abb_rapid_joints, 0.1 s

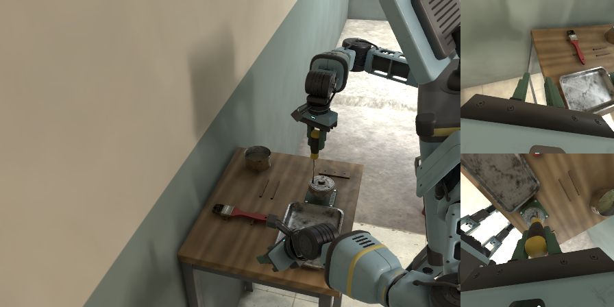R joints 106 27 -84 109 -85 96 17, 400 -75 229, 1 0 -100, 91 -41 1, 29. L joints 40 92 -40 127 -110 35 21, 438 367 179, 64 -30 -71, -42 -91 1, 31. Torso joints 496. Base. Camera 209 1133 1053, 30 -76 -57, -94 -33 -7
T_ROB_R: MoveAbsJ [105.8,26.6,-84.2,109.5,-85.4,95.7,17.2], vmax, fine, tool0;
T_ROB_R: g_MoveTo 28.9;
T_ROB_L: MoveAbsJ [40.5,92.4,-40.5,127.4,-110.4,35.0,20.6], vmax, fine, tool0;
T_ROB_L: g_MoveTo 31.2;
Set_torso [496.0];
Set_base [0.0,0.0,0.0];

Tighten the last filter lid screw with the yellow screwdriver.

T_ROB_R: MoveAbsJ [106.5,26.3,-85.0,109.5,-85.1,95.1,46.9], vmax, fine, tool0;
T_ROB_R: g_MoveTo 0.8;
T_ROB_L: MoveAbsJ [40.5,92.4,-40.4,127.4,-110.3,35.0,20.6], vmax, fine, tool0;
Set_base [0.1,0.0,0.0];
